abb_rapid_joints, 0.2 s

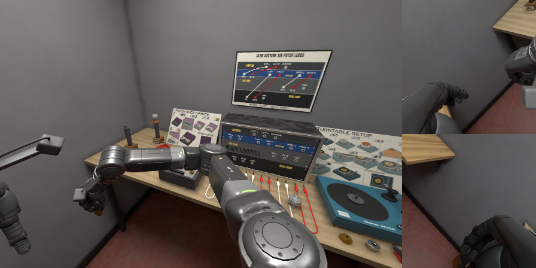R joints 76 47 -72 102 64 -66 29, 532 -165 154, 1 0 -100, 90 43 1, 13, tips 14 30 124, 24 60 125, 6 57 125, -10 43 56, -22 42 51. L joints 96 11 -67 103 61 -111 80, 435 -27 318, 0 0 -100, -100 0 0, 96, tips 15 12 123, 21 -106 124, 4 -106 125, -13 -107 122, -28 -104 102. Torso joints 337. Base. Head -57 25. Camera 48 -77 601, 49 -76 -43, -83 -55 1
T_ROB_R: MoveAbsJ [76.2,46.9,-71.9,101.7,64.0,-65.8,29.5], vmax, fine, tool0;
T_ROB_R: g_MoveTo 13.5;
T_ROB_R: Set_thumb [13.9,30.0,124.2];
T_ROB_R: Set_index [23.7,60.3,125.4];
T_ROB_R: Set_middle [5.6,56.7,125.2];
T_ROB_R: Set_ring [-9.9,42.8,55.6];
T_ROB_R: Set_little [-21.9,42.0,51.0];
T_ROB_L: MoveAbsJ [96.0,11.0,-66.7,103.3,61.2,-110.7,80.4], vmax, fine, tool0;
T_ROB_L: g_MoveTo 96.0;
T_ROB_L: Set_thumb [15.1,12.0,123.1];
T_ROB_L: Set_index [21.1,-105.7,124.2];
T_ROB_L: Set_middle [4.0,-106.2,125.3];
T_ROB_L: Set_ring [-12.5,-106.9,121.6];
T_ROB_L: Set_little [-28.1,-104.4,102.2];
Set_torso [336.6];
Set_base [0.0,0.0,0.0];
Set_head [-56.5,25.1];

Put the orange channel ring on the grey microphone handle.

T_ROB_R: MoveAbsJ [76.2,46.9,-71.9,101.5,64.1,-65.8,29.3], vmax, fine, tool0;
T_ROB_R: g_MoveTo 0.0;
T_ROB_R: Set_thumb [15.8,43.7,120.3];
T_ROB_R: Set_index [21.9,50.4,122.2];
T_ROB_R: Set_middle [5.6,54.1,124.0];
T_ROB_R: Set_ring [-10.0,43.0,55.3];
T_ROB_R: Set_little [-21.4,41.5,51.4];
T_ROB_L: MoveAbsJ [96.0,11.0,-66.7,103.1,61.2,-110.6,80.3], vmax, fine, tool0;
Set_base [39.9,-14.3,-1.8];
